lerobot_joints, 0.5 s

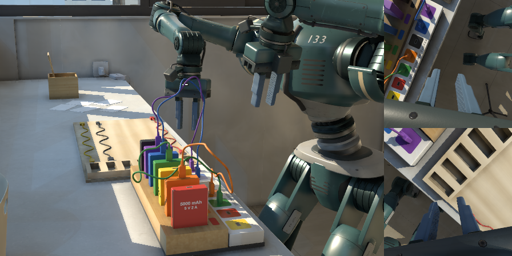R joints 112 41 -108 121 -81 74 37, 384 -122 111, 7 7 -100, 65 -76 -1, 30. L joints 119 54 -97 116 -59 85 -33, 372 163 225, -3 -26 -96, -100 9 1, 27. Torso joints 380. Base. Camera 1062 970 431, -52 -82 -25, -85 53 1
{"right_j1.pos": 111.8, "right_j2.pos": 41.0, "right_j3.pos": -107.9, "right_j4.pos": 121.2, "right_j5.pos": -80.5, "right_j6.pos": 74.4, "right_j7.pos": 36.8, "right_grip.pos": 27, "left_j1.pos": 119.3, "left_j2.pos": 54.5, "left_j3.pos": -97.3, "left_j4.pos": 115.9, "left_j5.pos": -58.9, "left_j6.pos": 85.0, "left_j7.pos": -33.1, "left_grip.pos": 24, "t1.pos": 380.0, "forward.pos": 0.0, "left.pos": 0.0, "turn_left.pos": 0.0}

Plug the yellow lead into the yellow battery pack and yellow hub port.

{"right_j1.pos": 111.8, "right_j2.pos": 41.2, "right_j3.pos": -107.9, "right_j4.pos": 121.2, "right_j5.pos": -80.5, "right_j6.pos": 74.4, "right_j7.pos": 36.8, "right_grip.pos": 27, "left_j1.pos": 119.3, "left_j2.pos": 54.4, "left_j3.pos": -97.3, "left_j4.pos": 115.9, "left_j5.pos": -58.9, "left_j6.pos": 85.0, "left_j7.pos": -33.0, "left_grip.pos": 24, "t1.pos": 380.0, "forward.pos": 1.2, "left.pos": -57.7, "turn_left.pos": -3.3}
